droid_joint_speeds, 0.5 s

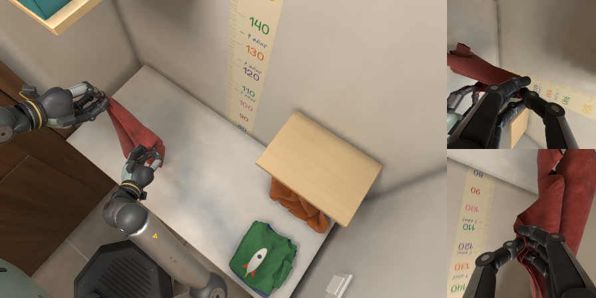R joints 62 28 -56 126 -73 -66 26, 590 2 328, 84 34 -42, -44 88 -18, 0, tips 0 -4 142, 23 2 144, 0 12 147, -23 2 144. L joints 152 30 -112 115 -67 0 -10, 590 102 557, 79 -7 -61, 60 -6 80, 0, tips 0 5 145, 23 6 143, 0 -12 150, -23 5 143. Torso joints 746. Base. Camera 450 -357 1176, 30 19 -94, 55 -83 1

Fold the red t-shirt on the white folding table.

[0.97, 0.29, -0.69, 0.21, -0.24, 0.67, 0.48, 1.00, 0.000, 0.000, 0.000, 0.000, 0.000, 0.000, 0.000, 0.000, 0.000, 0.000, 0.000, 0.000, 0.00, 0.01, 0.01, 0.09, -0.02, 0.03, 0.07, 1.00, 0.000, 0.000, 0.000, 0.000, 0.000, 0.000, 0.000, 0.000, 0.000, 0.000, 0.000, 0.000, 0.018, 0.000, 0.000, 0.000]
